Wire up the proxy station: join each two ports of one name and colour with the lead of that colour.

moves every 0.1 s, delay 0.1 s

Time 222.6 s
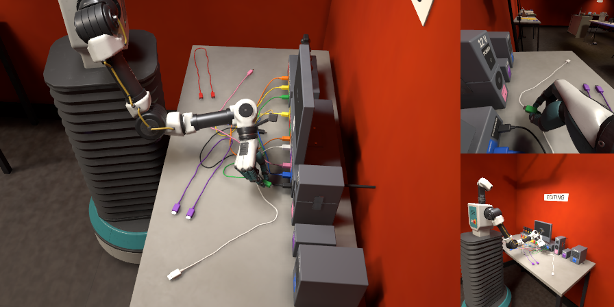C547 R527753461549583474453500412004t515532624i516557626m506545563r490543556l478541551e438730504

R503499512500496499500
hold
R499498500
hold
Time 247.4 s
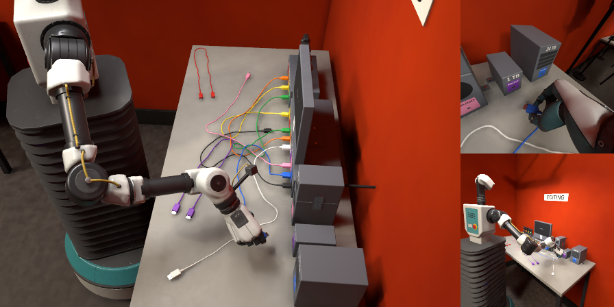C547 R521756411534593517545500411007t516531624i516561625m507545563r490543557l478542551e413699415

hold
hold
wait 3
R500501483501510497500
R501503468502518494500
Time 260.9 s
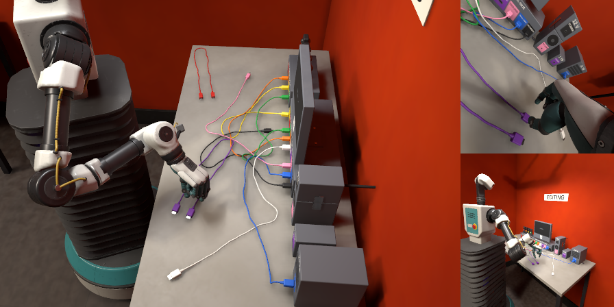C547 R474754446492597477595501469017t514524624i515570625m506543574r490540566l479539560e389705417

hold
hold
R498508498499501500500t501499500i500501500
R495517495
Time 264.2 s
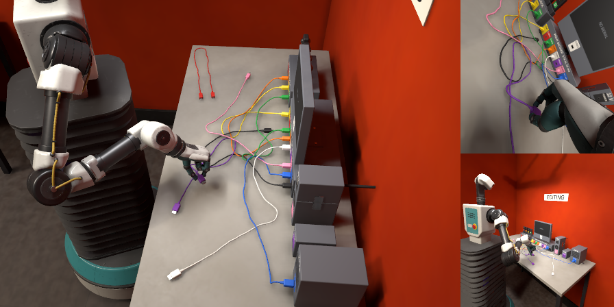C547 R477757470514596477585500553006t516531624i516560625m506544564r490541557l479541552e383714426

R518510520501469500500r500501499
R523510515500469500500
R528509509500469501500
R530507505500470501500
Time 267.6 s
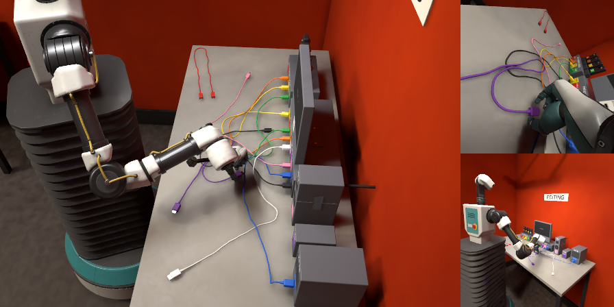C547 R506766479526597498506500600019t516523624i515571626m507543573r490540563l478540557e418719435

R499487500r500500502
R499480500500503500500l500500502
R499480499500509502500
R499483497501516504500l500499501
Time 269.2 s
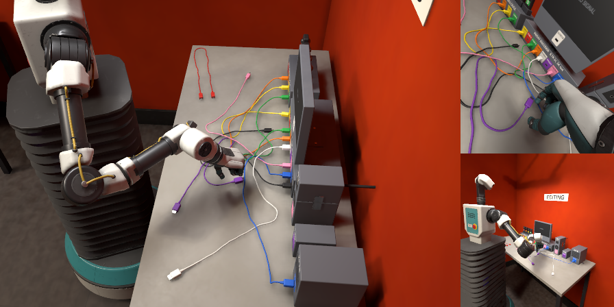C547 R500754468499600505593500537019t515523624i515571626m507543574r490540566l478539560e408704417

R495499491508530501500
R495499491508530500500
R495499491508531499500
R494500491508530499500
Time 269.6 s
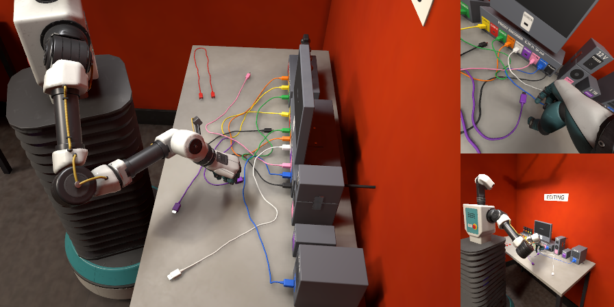C547 R498754464501599516600500495019t515523624i515571626m507543574r490540566l478539560e403703416

R494500492508530498500
R494500492508530497500
R494500492507530496500
R493500491506530496500
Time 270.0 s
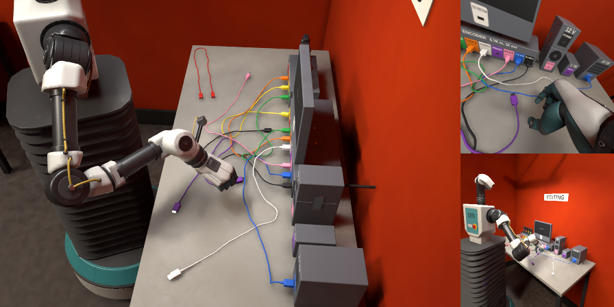C547 R496754460513596525589500454019t515523624i515571626m507543574r490540566l478539560e397708419

R493500492506530495500
R493500492505530494500
R493501492504530493500
R493501492504530493500
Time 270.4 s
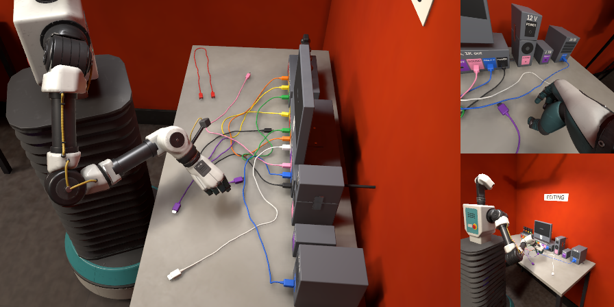C547 R494754456530592524562500422019t515523624i515571626m507543574r490540566l478539560e391719431

R493501491503529493500
R493501491502529493500
R493502491501527493500
R493501492501523494500
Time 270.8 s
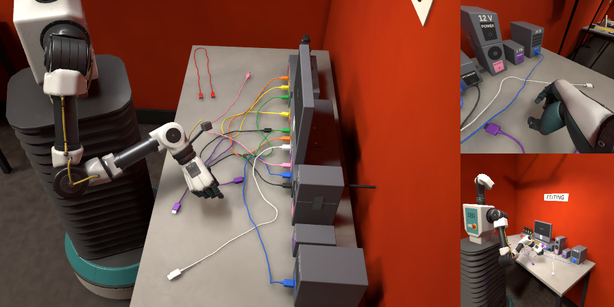C547 R491755452547587512525500403019t515523624i515571626m507543574r490540566l478539560e387729446

R494501492500519495500
R495501493500515496500
R497500496500509498500
hold
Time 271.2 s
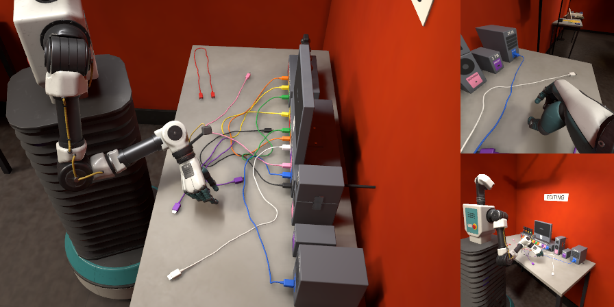C547 R489755448555583498497500400019t515523624i515571626m507543574r490540566l478539560e388733454

hold
hold
B500502505
B502509519
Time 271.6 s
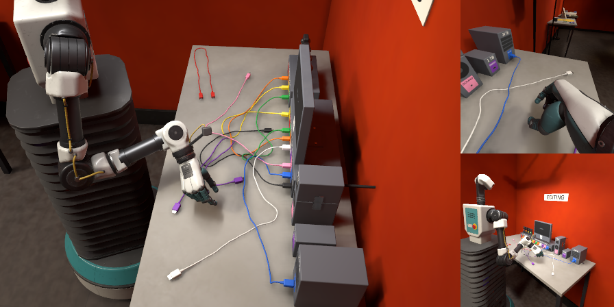C547 R489755447555583496494500400019t515523624i515571626m507543574r490540566l478539560e388733455

B503518536
B503524548
B503525549
R500498502 B503520538
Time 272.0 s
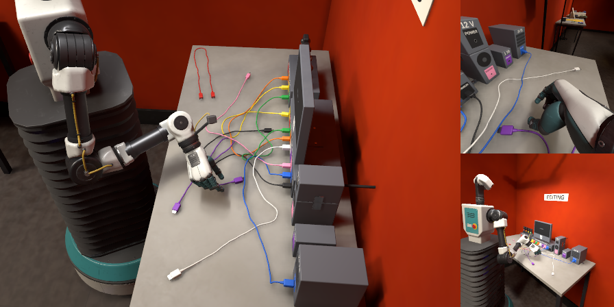C547 R495756464555583502503500400019t515523624i515571626m507543574r490540566l478539560e393733463

B502510521
hold
hold
hold
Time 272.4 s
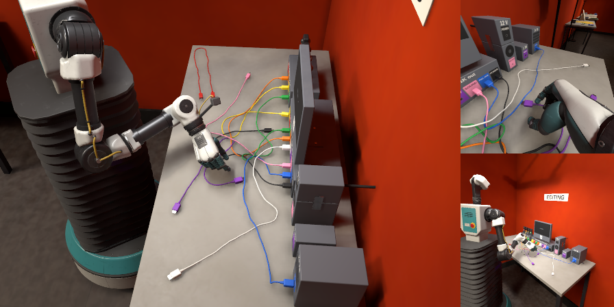C547 R498755480555583505511499401019t515523624i515571626m507543574r490540566l478539560e398733469

hold
hold
hold
hold
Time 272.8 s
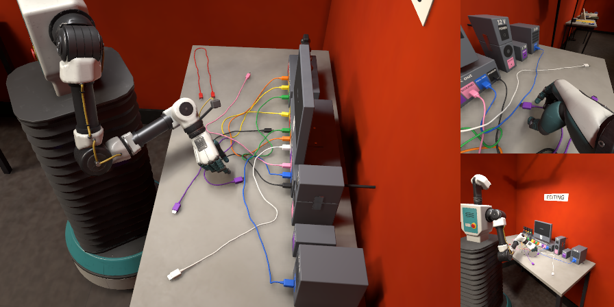C547 R498755478555583506511500401019t515523624i515571626m507543574r490540566l478539560e397733469

hold
hold
hold
R504503496500496500500i499499500
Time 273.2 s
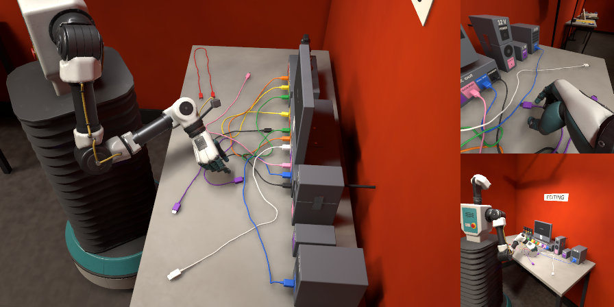C547 R498755478555583506511500401019t515523624i515571626m507543574r490540566l478539560e398733469

R509508491500492500500
R512512486500489500500
R513512486500487500500
R512513488500489500500
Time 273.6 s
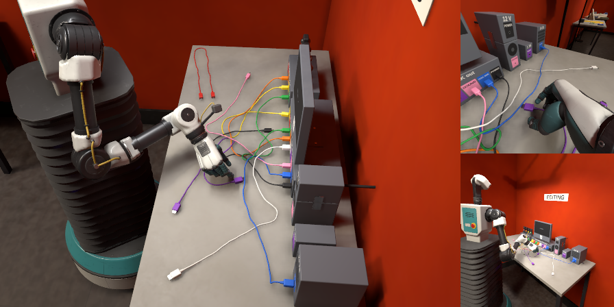C547 R501759475554583511520500402019t515523624i515571626m507543574r490540566l478539560e398729460

R510514491500492499500
R507513496
R504510500500498500500
R501505502
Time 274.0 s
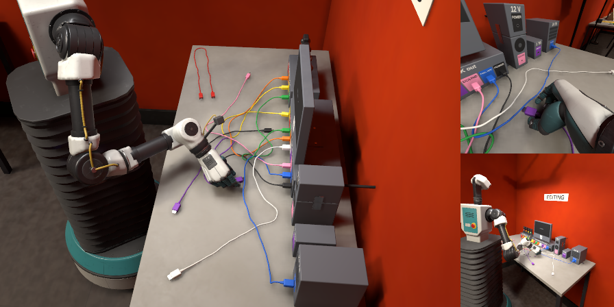C547 R505765471553583517531500405019t515523624i515571626m507543574r490540566l478539560e400724451

R500501501
hold
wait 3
R501498501
hold
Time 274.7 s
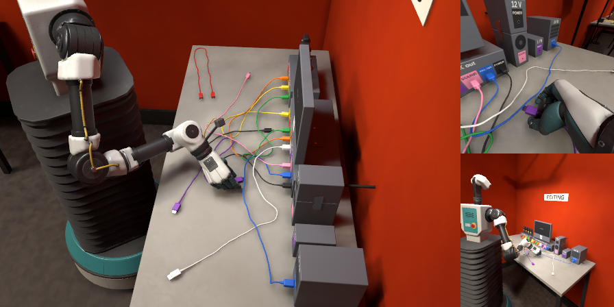C547 R505766471553583518532500405019t515523624i515571626m507543574r490540566l478539560e400724452

hold
hold
R501500503t500505500i500493500
R501501505
Rt500505500i501492499
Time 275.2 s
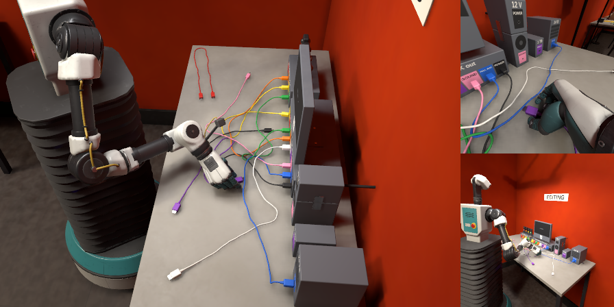C547 R506766471553583518532500405017t515524624i515569626m507543574r490540566l478539560e400724452

Rt500504500i501492499
Rt500504500i501493500
Rt500505500
Rt500504499i500497499
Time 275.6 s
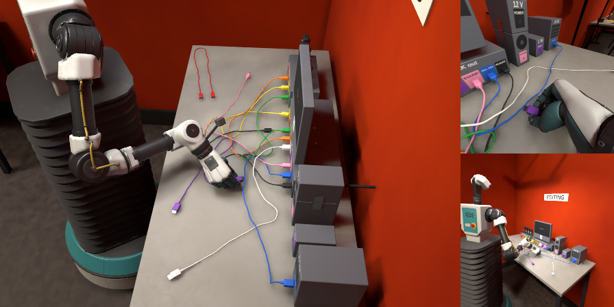C547 R506766472553583518532500405008t515529625i516560626m507543574r490540566l478539560e400725453

R500499501t500510497i501491496m500500498r500500498l501501498
R501492501t501516495i503485494m500500497r500500497
R502483503500501500500t500515496i502487495m500500497l501500497
R509476510500503500500t500508497i501492497m500500497r500500497l500500497
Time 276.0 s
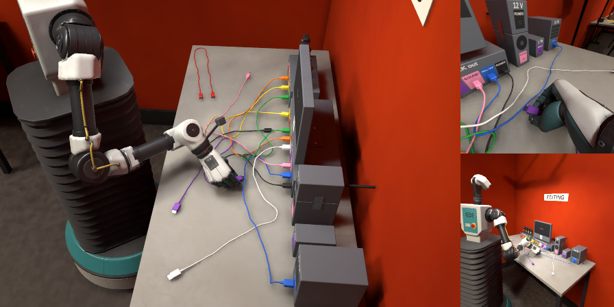C547 R506765472553583518532500405006t515530624i516559625m507543572r490540564l479540558e400725453

R518474518500507500500t501506498i501494498m500500497r500500497
R528478527499511500500m500500497r500500497l500500498
R534486533499514500500m500500497r500500497l500501498
R537497537500516500500t501508498i501493498m500500497l501501498
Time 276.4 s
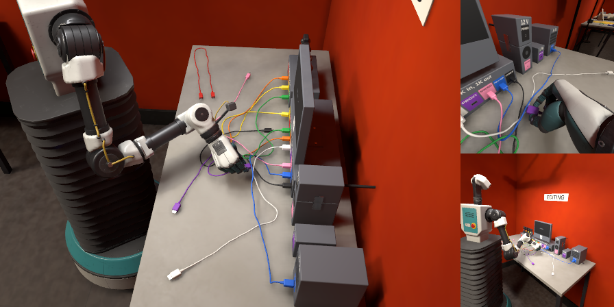C547 R514756479555583512521500402007t515530624i516559625m507544568r490540560l479540555e408731464

R537505536500516500500t501507499i500494498m500500497r500501498l500501498
R535509531500514500500m500500497l500501498
R532509525500512499500m500501498r499501499
R528507516500509499500
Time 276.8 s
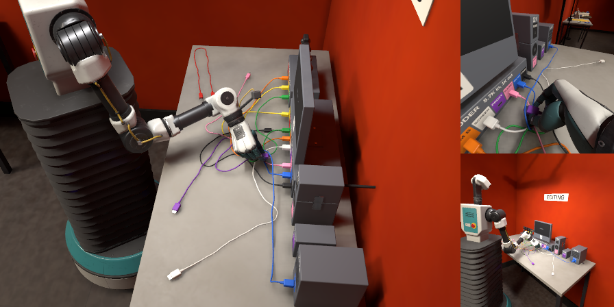C547 R529759492555583500500500400007t515530624i516560625m507544565r491541558l479541552e425735493

R524505509500505500500t500508498i501492498r499501499
R519502503500502500500
R512501501
R506499500
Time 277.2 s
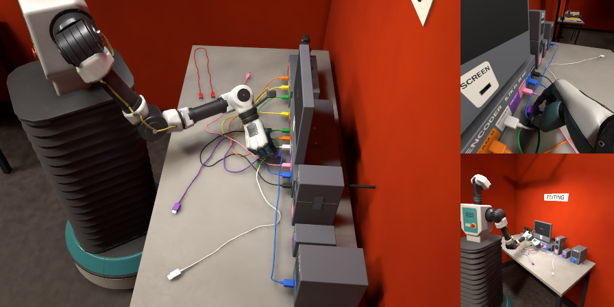C547 R539761495555583496493500400006t514531624i515560626m507545564r490542557l478541552e436731502

hold
R499498500
hold
hold
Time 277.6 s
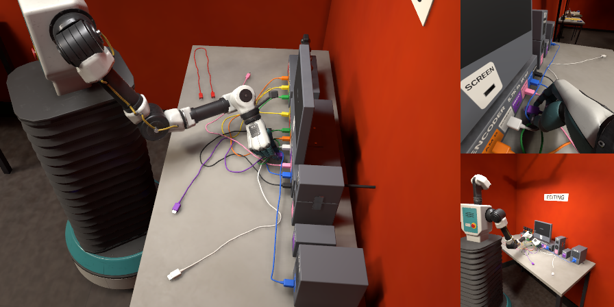C547 R540761495555583496493500400006t514531624i515561626m507545564r490542557l478541552e438730503

hold
hold
R498498500
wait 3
R503496499500507500500t502508498i502490497m500500499r500501499
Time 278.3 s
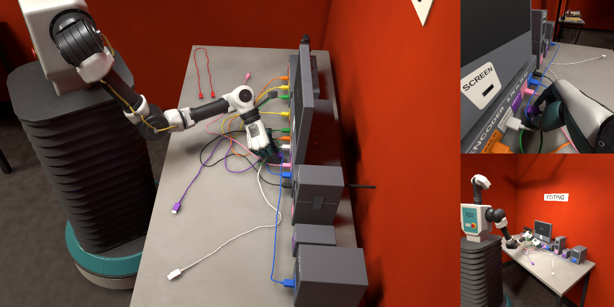C547 R540761495556583496493500400006t514531624i515560626m507545564r490542557l478541552e437730502

R507495498500512500500
R508495500500510499500t502510497i502488496
R505498500t501509498i501490497
R502498500l500501499
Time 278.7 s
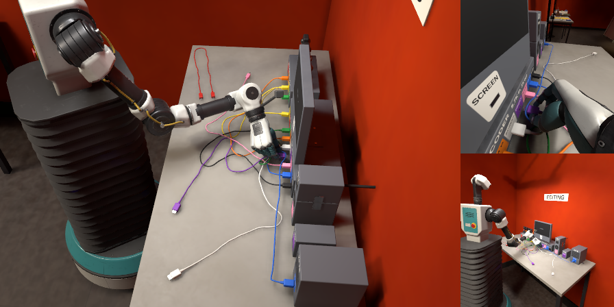C547 R542760494555583490482500402006t514531624i516560626m507545563r490543556l478541552e443727505

Rt502509498
hold
hold
R501498501
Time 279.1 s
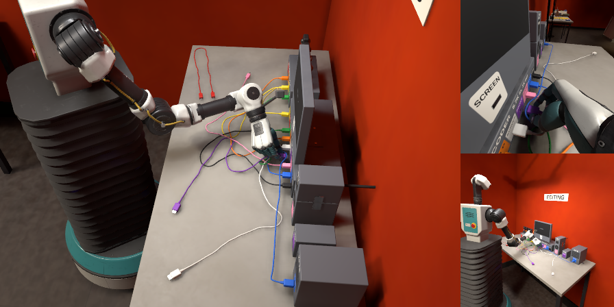C547 R543760494555583490481500402006t514531624i515560626m507545563r490543556l478542551e443727506

R502498502
R503498501
R504498501
R503498500
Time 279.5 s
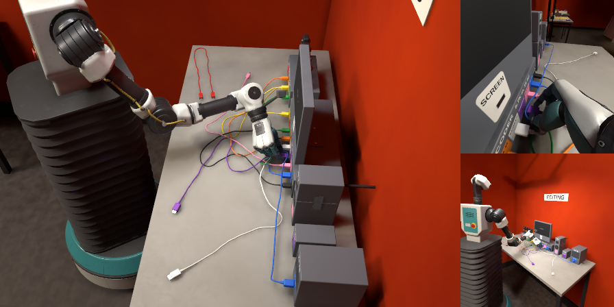C547 R544760494555583490482500402006t514531624i515560626m507545563r490543556l478542551e444726506

R502498500
R502498500
R503498500t502510497i502488496
R503498500t502512497i502486496
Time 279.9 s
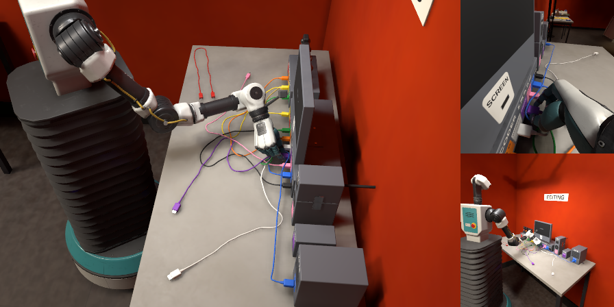C547 R545760494555583490481500402006t514531624i515560626m507545563r490543556l478542551e445725506

R503498500t503514496i503484495
Rt503515495i503482493
R502498501t504517494i504479492
Rt505519493i504478491
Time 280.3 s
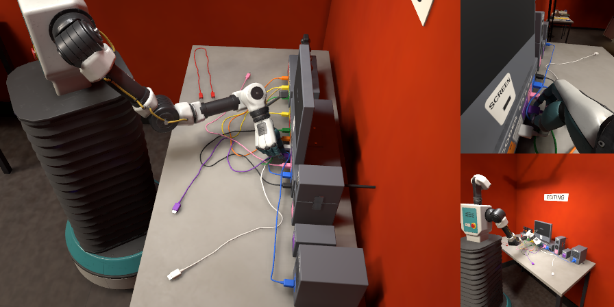C547 R546760494555583490481500402005t512532624i515560626m507545563r490543556l478542551e446725506

hold
Rt504519494
hold
hold
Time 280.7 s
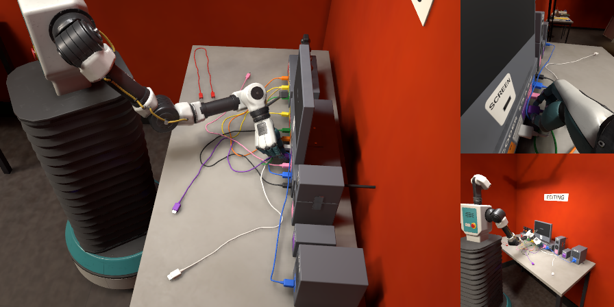C547 R546760493555583489481500402004t512533623i517561626m507545563r490543556l478542551e446725506

hold
hold
R503499502t505522492i503474489
R504499503501501499500t506529488i505468484
R506499504502502498500t507530487i505467483
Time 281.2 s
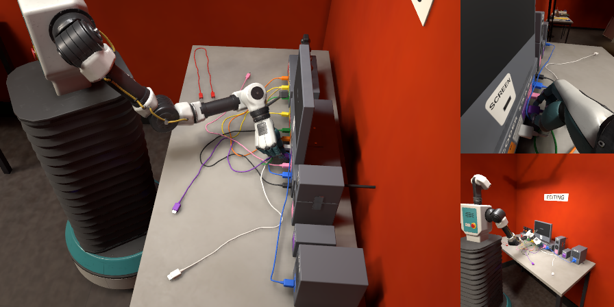C547 R546760493555583489481500402004t512533624i517561626m507545563r490543556l478542551e446725507

R507499505502503497500t507530487
R508499505503503497500
R509499505503503497500i507466483
R510499505503503497500
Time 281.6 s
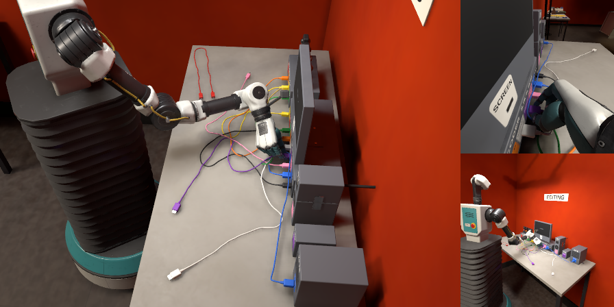C547 R547760494556582489477503403003t510535623i515562626m507545563r490543556l478542551e448723508

R510499505503503497500
hold
hold
hold
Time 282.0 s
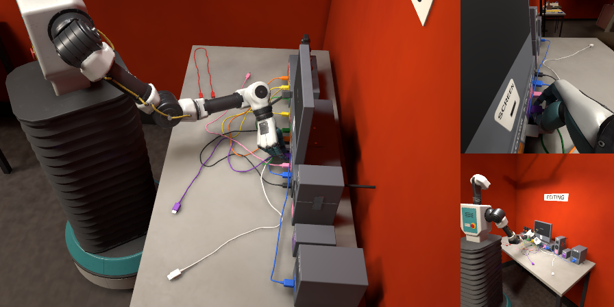C547 R548760494558581488472506404002t507537622i515563626m507545563r490543556l478542551e450722509

R508499504t511529486i508461480
R509499505501500498500t511530486
R510500505502501497500i508460479
R511500506503502497500
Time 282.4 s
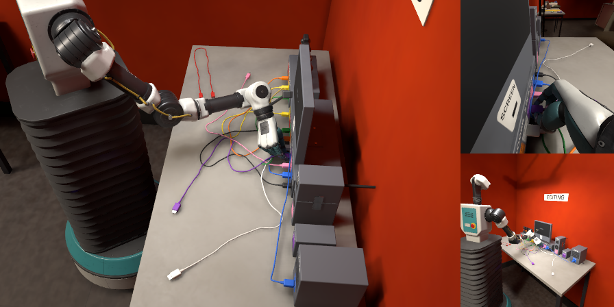C547 R548760494558580488471507405001t506539621i515564626m507545563r490543556l478542551e450722509

hold
hold
hold
hold
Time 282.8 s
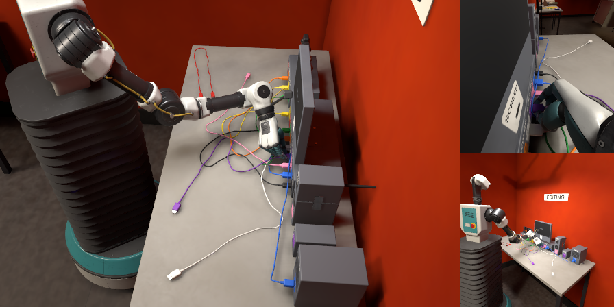C547 R549760495559580488469509405000t504542620i516566627m507545563r490543556l478542551e451721510

hold
R502498502499494500500t514520491i507460481l501499501
R498498499498490501500t512505499i503476492m500499504r500499502
R498498498497488503500t510488504i500497498m499499508r500498507l501497505
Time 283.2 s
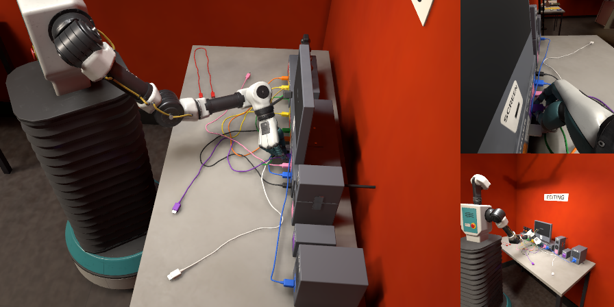C547 R549760494559580489473508404000t505541620i516566627m507545563r490543556l478542551e451721509

R499498499496487503500t509484504i499505499m499499506r500498509l501498508
R498498499495487503500t508484503i499507499
R494498500496489503500t506485501i500506499m500500502r500500504
R490499500498493502500t505487501i500502500m500500502l500500501
